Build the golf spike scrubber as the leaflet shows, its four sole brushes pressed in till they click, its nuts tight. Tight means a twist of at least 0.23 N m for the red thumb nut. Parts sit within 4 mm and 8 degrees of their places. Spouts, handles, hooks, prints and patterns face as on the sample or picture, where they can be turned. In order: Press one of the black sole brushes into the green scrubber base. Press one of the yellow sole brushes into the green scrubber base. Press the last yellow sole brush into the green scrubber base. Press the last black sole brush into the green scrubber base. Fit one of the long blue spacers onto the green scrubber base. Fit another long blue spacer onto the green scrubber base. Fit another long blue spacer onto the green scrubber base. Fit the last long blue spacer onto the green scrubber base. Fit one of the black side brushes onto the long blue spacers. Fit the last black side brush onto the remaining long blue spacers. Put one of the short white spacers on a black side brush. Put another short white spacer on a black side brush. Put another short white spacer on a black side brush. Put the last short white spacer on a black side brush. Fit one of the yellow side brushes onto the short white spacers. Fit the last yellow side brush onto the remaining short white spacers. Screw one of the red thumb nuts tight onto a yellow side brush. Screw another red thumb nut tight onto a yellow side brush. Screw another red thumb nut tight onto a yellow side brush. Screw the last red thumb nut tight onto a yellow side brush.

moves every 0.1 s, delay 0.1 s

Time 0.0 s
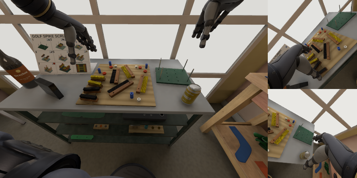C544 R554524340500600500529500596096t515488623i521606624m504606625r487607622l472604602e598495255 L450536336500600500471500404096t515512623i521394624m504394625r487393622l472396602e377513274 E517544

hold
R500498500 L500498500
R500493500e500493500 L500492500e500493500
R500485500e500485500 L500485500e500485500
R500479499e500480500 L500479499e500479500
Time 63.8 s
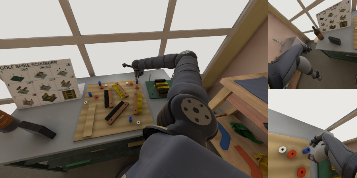C544 R505632423500600500525500597030t515524625i524569626m506569625r490540566l479539560e560554355 L382536224500600500579500439096t515512623i521394624m504394625r487393622l472396602e415513133 E448544

hold
hold
R500507501
R500514501
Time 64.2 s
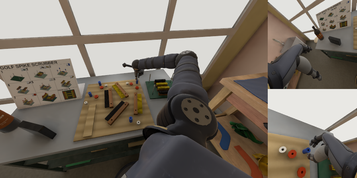C544 R505632423500600500525500597030t515524625i524569626m506569625r490540566l479539560e561554355 L382536224500600500579500439096t515512623i521394624m504394625r487393622l472396602e415513133 E448544

R499516500
R499514500
R500509500
hold
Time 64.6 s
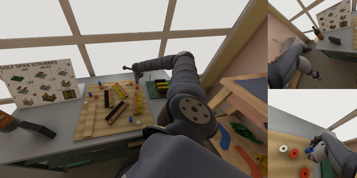C544 R505638423500600500525500597030t515524625i524569626m506569625r490540566l479539560e558555355 L382536224500600500579500439096t515512623i521394624m504394625r487393622l472396602e415513133 E448544

hold
hold
Rt500506500i500494500m500496500
hold
Rt500505500i500494500m500495500
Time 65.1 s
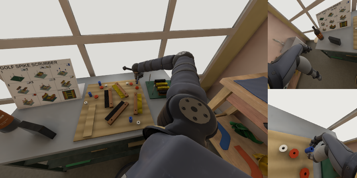C544 R505639423500600500525500597025t515527625i524566626m506567625r490540566l479539560e558555356 L382536224500600500579500439096t515512623i521394624m504394625r487393622l472396602e415513133 E448544

Rt500505500i500494500m500495500
Ri500494500m500495500
Rt500500499i500499499m500495500
Rt500499499m500495500
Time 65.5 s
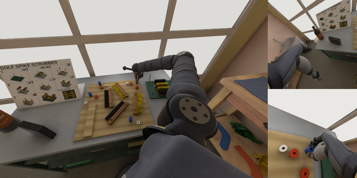C544 R505638423500600500525500597017t515530625i524562626m506562625r490540566l479539560e558555356 L382536224500600500579500439096t515512623i521394624m504394625r487393622l472396602e415513133 E448544

Rt501507499i499495499m500500499
Rt501513498i499492499m500499499r500500498l500501498
Rt501512498i499493499r500500497l501500497
R500494500t501511497i499492498m500497499r500500497l501501497
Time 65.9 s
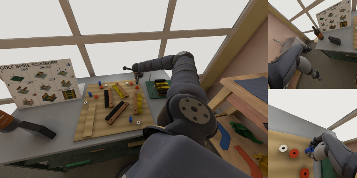C544 R505638423500600500525500597016t515530625i525561626m506561625r490540565l478539558e558555356 L382536224500600500579500439096t515512623i521394624m504394625r487393622l472396602e415513133 E448544

R501483500t502511497i498492497m500496498r500500497l501501497
R508470500500503500500r500500497
R518460500500508500500t502512497i498492497r500500497l500500498
R527456500500511500500i498491497r500500497l500500498
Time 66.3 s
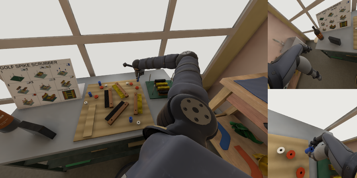C544 R507629423500600500529500596015t514531625i524561626m506561625r490540561l479540555e561554354 L382536224500600500579500439096t515512623i521394624m504394625r487393622l472396602e415513133 E448544

R532456501500513500500t502514496m500496498l500500498
R536459501500515500500t502515495i498490497m500495498r500501497l500501498
R538463501499517499500l500501498
R543469501499518499500
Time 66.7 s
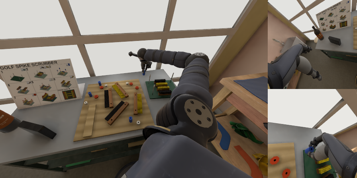C544 R522611423499600500548500588015t514531625i524561626m507560625r490541557l478541552e571554349 L382536224500600500579500439096t515512623i521394624m504394625r487393622l472396602e415513133 E448544

R548477501500520500500r499501499l500501499
R552486501500522500500
R554494502500523499500
R554499502500523499500t503514496r500502499
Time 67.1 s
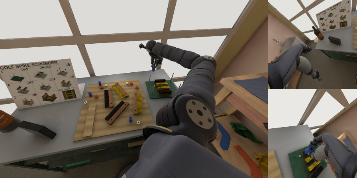C544 R543602424499600500573500569015t514531624i524561626m507561625r490542556l478542551e577555345 L382536224500600500579500439096t515512623i521394624m504394625r487393622l472396602e415513133 E448544

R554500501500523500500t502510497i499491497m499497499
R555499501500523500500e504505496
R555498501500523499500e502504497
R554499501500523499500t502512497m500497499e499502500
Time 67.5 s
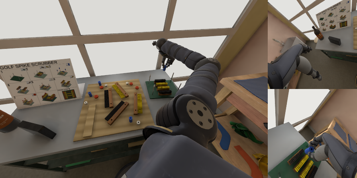C544 R567601425499600500592501539015t514530624i525560626m506560625r490543556l478542551e581557342 L382536224500600500579500439096t515512623i521394624m504394625r487393622l472396602e415513133 E448544

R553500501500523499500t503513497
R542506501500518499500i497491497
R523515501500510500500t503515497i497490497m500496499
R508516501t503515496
